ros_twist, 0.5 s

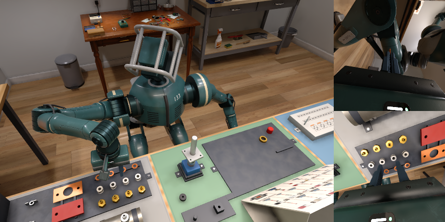R 402 -286 903, -1 -5 -100, -7 -100 5, 36. L 116 295 454, -27 -96 0, -1 0 100, 1. Base. Camera 812 -243 1539, -69 25 -68, 34 94 0

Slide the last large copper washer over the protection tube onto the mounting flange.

right_twist: {linear: {x: 0.000, y: 0.000, z: 0.000}, angular: {x: 0.00, y: 0.00, z: 0.00}}
right_gripper: {position: 0.036}
left_twist: {linear: {x: -0.043, y: 0.061, z: 0.041}, angular: {x: 0.00, y: 0.00, z: 0.00}}
left_gripper: {position: 0.000}
cmd_vel: {linear: {x: 0.000, y: 0.000}, angular: {z: 0.000}}
